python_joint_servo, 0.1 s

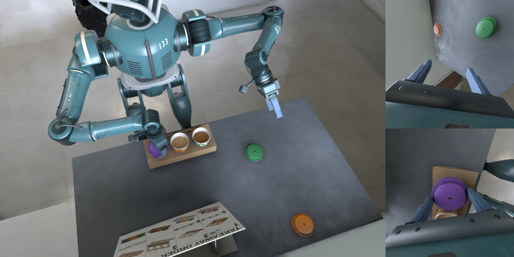R joints 79 27 -86 112 -99 93 -26, 378 -60 110, -1 -1 -100, -94 -34 1, 84. L joints 136 86 -123 129 -119 77 -52, 452 399 279, 66 23 -71, -75 21 -63, 84. Torso joints 386. Base. Camera 873 -52 1080, -47 14 -87, 29 96 0
right.servo_j([1.373, 0.478, -1.499, 1.957, -1.735, 1.631, -0.450])
right.gripper.move(0.084)
left.servo_j([2.371, 1.507, -2.146, 2.257, -2.086, 1.346, -0.912])
left.gripper.move(0.084)
torso.move(0.386)
base.move(0.000, 0.000, 0.000)

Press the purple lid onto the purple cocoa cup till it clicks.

right.servo_j([1.412, 0.508, -1.464, 1.974, -1.685, 1.665, -0.465])
right.gripper.move(0.081)
left.servo_j([2.270, 1.426, -2.171, 2.063, -1.830, 1.225, -1.106])
